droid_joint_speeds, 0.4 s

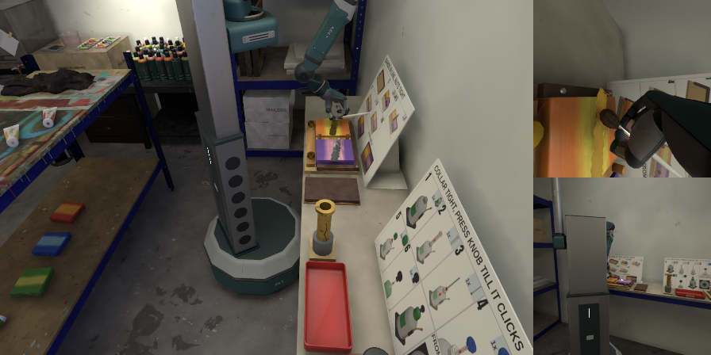R joints 35 79 130 -75 -47, 335 -208 75, -1 -53 -85, 100 2 -3, 1, tips 18 34 106, 19 55 107, 7 45 63. Torso joints 898. Base. Camera -360 -1125 735, 29 72 -64, 91 -42 -6

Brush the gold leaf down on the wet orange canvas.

[-0.12, -0.01, -0.03, 0.03, 0.00, 1.00, 0.000, 0.000, 0.000, 0.000, 0.000, 0.000, 0.000, 0.000, 0.000, 0.000, 0.000, 0.000, 0.000]
